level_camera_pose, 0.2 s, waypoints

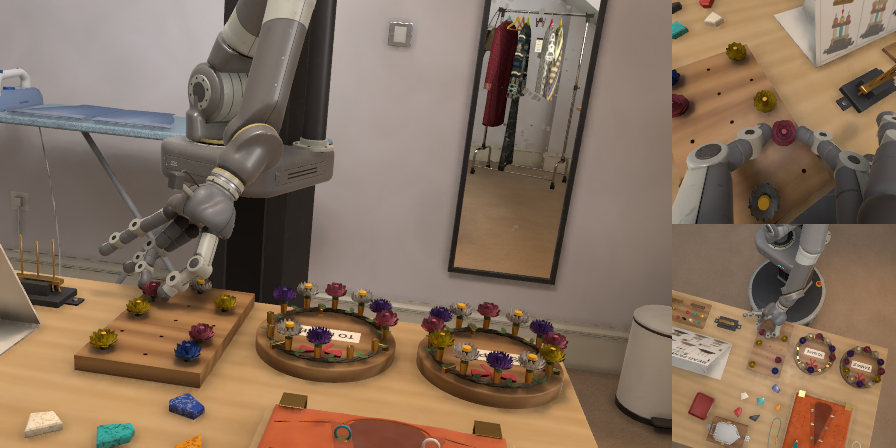R -246 400 987, -44 74 -50, -76 -2 65, 29, tips 0 -27 176, 30 116 164, 0 25 178, -30 116 165. Camera 453, 2 28 96, 100 -8 0
R438600497456574450424498565029t500500500i500500500m500500500r500500500

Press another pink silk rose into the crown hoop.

R443587494456574449423498564014t500511497i500487508m500482494r500492506
